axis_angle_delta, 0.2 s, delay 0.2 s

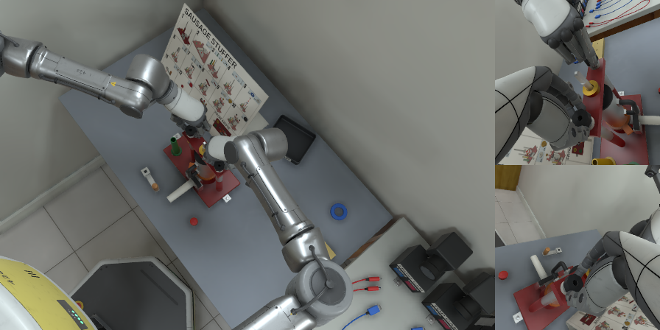R 583 12 263, 1 -1 -100, -39 92 -1, 11, tips 16 33 133, 16 72 135, 7 48 68, -11 46 60. L 605 144 262, -1 2 -100, -38 93 2, 21, tips 16 -32 134, 25 -71 135, 6 -68 134, -11 -46 60. Base. Camera 321 -219 1340, 27 15 -95, 65 -76 7

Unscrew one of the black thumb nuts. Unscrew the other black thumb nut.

right position: -0.1 0.1 0.0; rotation: -0.01 0.02 1.00 48.3; gripper: 0.0; thumb: 0.0 1.5 -0.4; index: 0.3 -2.0 -0.6; middle: 0.0 0.0 0.0; ring: 0.0 0.1 0.0
left position: 0.0 -0.2 0.0; rotation: -0.01 -0.02 1.00 48.6; gripper: 0.6; thumb: 0.1 -1.9 -0.6; index: -0.1 1.0 -0.3; middle: 0.0 0.6 -0.2; ring: 0.1 -0.1 0.0
base: 0.0 0.0 0.0
